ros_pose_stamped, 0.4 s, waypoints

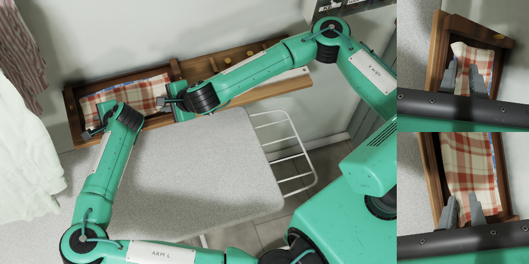R 688 133 1025, 64 23 -74, 77 -27 58, 20. L 748 316 1020, 63 15 -76, 77 -27 58, 20. Base. Camera -41 532 2311, 40 -29 -87, -59 -81 0
right_pose: {position: {x: 0.6879, y: 0.1331, z: 1.0246}, orientation: {x: 0.720, y: 0.591, z: 0.343, w: 0.121}}
right_gripper: {position: 0.0199}
left_pose: {position: {x: 0.7480, y: 0.3155, z: 1.0197}, orientation: {x: 0.735, y: 0.585, z: 0.312, w: 0.144}}
left_gripper: {position: 0.0202}
base: {forward: 0.0000, left: 0.0000, turn_left: 0.000}

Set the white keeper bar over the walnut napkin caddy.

right_pose: {position: {x: 0.6684, y: 0.1334, z: 1.0732}, orientation: {x: 0.746, y: 0.590, z: 0.304, w: 0.062}}
left_pose: {position: {x: 0.7296, y: 0.3149, z: 1.0681}, orientation: {x: 0.758, y: 0.586, z: 0.273, w: 0.089}}
base: {forward: 0.0000, left: 0.0001, turn_left: 0.000}
